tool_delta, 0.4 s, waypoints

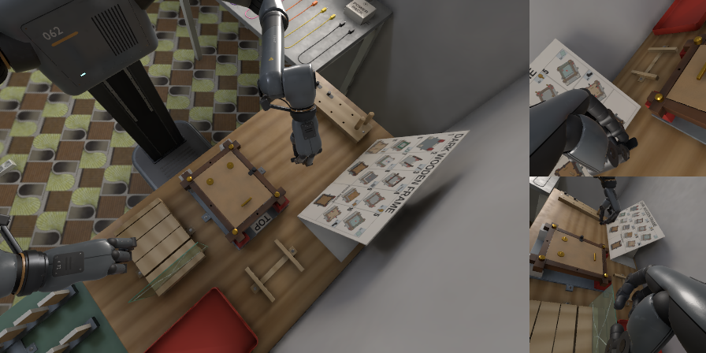R -284 558 23, 1 100 0, 97 -1 23, 9, tips 17 28 108, 25 64 109, 6 44 75, -13 40 66. L 124 668 303, 2 100 1, -35 0 94, 3, tips 16 -36 123, 24 -55 126, 6 -54 124, -14 -43 56. Base. Camera 805, 4 94 34, 100 -4 0

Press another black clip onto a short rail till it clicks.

R500500500500500500499t500500500i500500500m500500500r500500500 L567453491501500555497t503482494i499513495m500506497r500500500
